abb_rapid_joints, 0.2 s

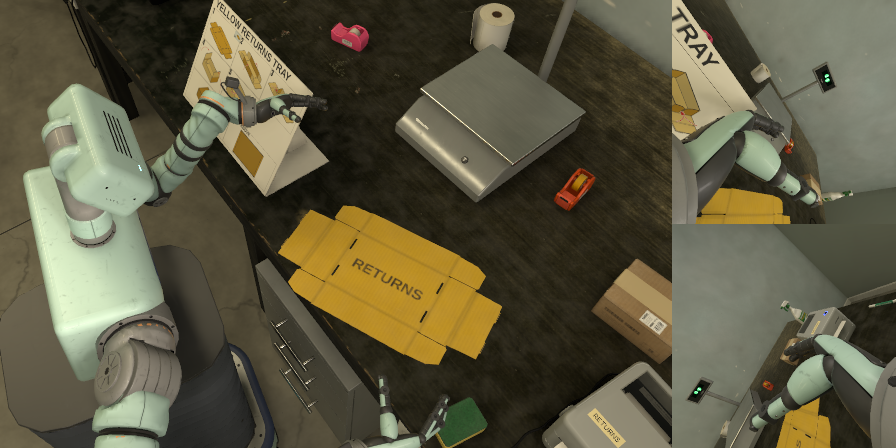R joints -45 73 48 127 120 -6 73, 415 -408 1127, 62 78 10, 77 -59 -26, 81, tips 13 -10 103, 18 89 104, 3 90 105. L joints 18 19 10 138 51 -72 133, 500 212 1094, 59 -79 18, -78 -51 36, 81, tips 13 10 103, 18 -89 104, 3 -89 105. Torso joints 226. Base. Camera 181 -642 2062, 22 50 -84, 92 -40 0
T_ROB_R: MoveAbsJ [-45.1,72.8,47.8,127.0,119.8,-6.4,73.5], vmax, fine, tool0;
T_ROB_R: g_MoveTo 80.6;
T_ROB_R: Set_thumb [12.6,-10.3,103.3];
T_ROB_R: Set_index [17.8,89.0,104.3];
T_ROB_R: Set_middle [3.4,89.6,105.3];
T_ROB_L: MoveAbsJ [18.3,19.1,9.8,137.9,50.9,-71.7,133.4], vmax, fine, tool0;
T_ROB_L: g_MoveTo 80.6;
T_ROB_L: Set_thumb [12.7,10.2,103.3];
T_ROB_L: Set_index [17.8,-89.0,104.3];
T_ROB_L: Set_middle [3.4,-89.5,105.3];
Set_torso [226.0];
Set_base [0.0,0.0,0.0];

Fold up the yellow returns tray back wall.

T_ROB_R: MoveAbsJ [-43.3,71.6,47.0,126.3,120.5,-8.3,73.1], vmax, fine, tool0;
T_ROB_L: MoveAbsJ [18.7,18.8,9.3,138.2,50.3,-72.4,133.8], vmax, fine, tool0;
Set_base [-3.5,-33.8,2.1];
